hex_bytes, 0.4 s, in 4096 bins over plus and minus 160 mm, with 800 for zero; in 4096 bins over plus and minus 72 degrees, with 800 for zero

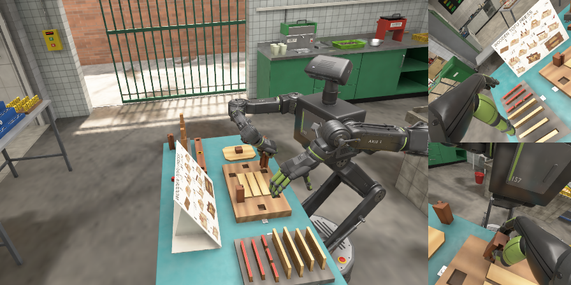R 212 771 1204, -5 94 34, 99 0 14, 23, tips 14 28 123, 24 66 125, 6 66 125, -10 42 56, -22 41 51. L 211 589 717, 0 100 0, 100 0 2, 96, tips 15 12 123, 21 -106 124, 4 -106 125, -13 -107 122, -28 -104 102. Base. Camera 903, -3 49 87, 100 6 0

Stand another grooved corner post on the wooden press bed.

8027FB817800800800EAB80080080080080080080080080080380A7F4800800800800800800800800800000800800800800800800800800800800800800800800800800800800
